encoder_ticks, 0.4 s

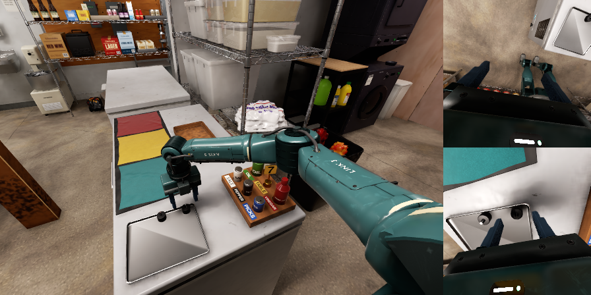R joints 77 19 -93 71 -100 79 -127, 534 -91 898, 0 0 -100, 0 -100 0, 62. L joints 131 73 -104 122 -66 105 -129, 333 311 1184, 0 -1 -100, 1 -100 1, 110. Torso joints 463. Base. Head -24 36. Camera 110 -36 1407, 74 -33 -58, -41 -91 0
2920,2266,987,2853,914,2945,601,62,3536,2883,868,3431,1292,3244,576,110,463,0,0,2048,1776,2452

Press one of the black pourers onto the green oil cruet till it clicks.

2911,2262,983,2840,909,2934,595,56,3536,2883,868,3431,1292,3244,575,110,463,0,0,2048,1776,2452
